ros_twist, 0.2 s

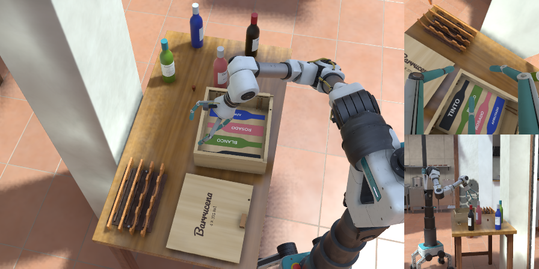R 417 -451 199, 46 -9 -88, -33 -94 -8, 102, tips 0 -56 200, 50 29 200, -50 29 200. Base. Camera 541 427 1611, -7 -52 -85, -98 18 -3

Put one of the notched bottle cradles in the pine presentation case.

twist: {linear: {x: 0.158, y: 0.045, z: -0.004}, angular: {x: 0.21, y: 0.15, z: -0.42}}
gripper: {position: 0.082}
thumb: {thumb_x: 0.000, thumb_y: 0.039, thumb_z: 0.000}
index: {index_x: -0.032, index_y: -0.022, index_z: 0.000}
middle: {middle_x: 0.032, middle_y: -0.022, middle_z: 0.000}
cmd_vel: {linear: {x: 0.000, y: 0.000}, angular: {z: 0.00}}
